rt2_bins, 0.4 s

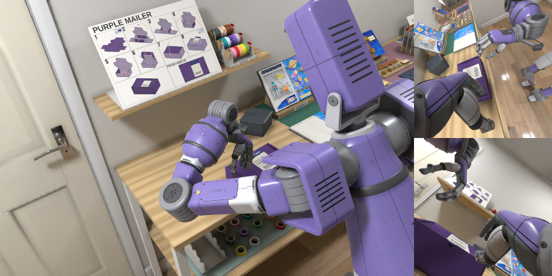R 380 -72 913, 84 5 -55, 54 3 84, 32, tips 15 23 124, 21 70 125, 4 70 125, -12 71 121. L 400 128 971, -17 34 -93, -27 89 37, 60, tips 15 -9 125, 21 -84 126, 4 -85 126, -13 -85 122. Base. Camera -370 639 1736, 73 -38 -56, -53 -84 -12

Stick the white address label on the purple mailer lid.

0 126 125 126 128 128 128 110 128 118 128 128 139 128 128 139 128 128 139 128 123 165 131 128 128 128 32 128 139 128 128 117 128 128 117 128 128 117 128 128 128 128
